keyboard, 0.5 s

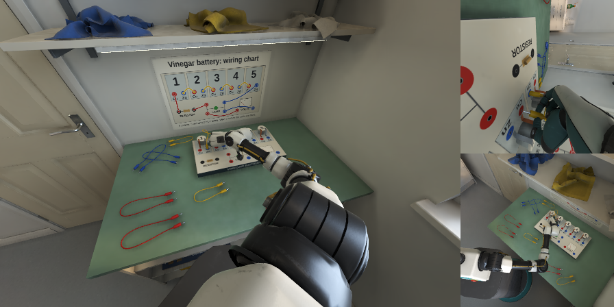R -80 583 666, -21 61 76, -96 0 -26, 1, tips 15 34 106, 19 56 108, 7 45 62, -10 43 55, -22 42 51. Base. Head -50 45. Camera 1503, 0 71 70, 100 -1 0

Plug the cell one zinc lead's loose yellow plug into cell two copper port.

> d1 r2 s2 k1 j1 x1
